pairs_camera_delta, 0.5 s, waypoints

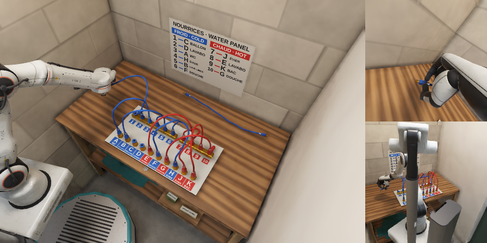R -444 -184 1327, -15 43 89, -16 -90 40, 2, tips 23 49 156, 26 80 157, 9 64 89, -14 60 80, -31 60 72. Base. Camera 1124, 0 -59 -80

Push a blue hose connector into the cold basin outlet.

position x=-3 y=+62 z=-131 rotation rx=+8.9 ry=+0.1 rz=-30.7 grip=-2 thumb thumb_x=+4 thumb_y=+26 thumb_z=-15 index index_x=+5 index_y=-23 index_z=-14 middle middle_x=+0 middle_y=+0 middle_z=+0 ring ring_x=+0 ring_y=+0 ring_z=+0 little little_x=+1 little_y=-1 little_z=+0 | base forward=+0 left=+0 turn_left=+0.0
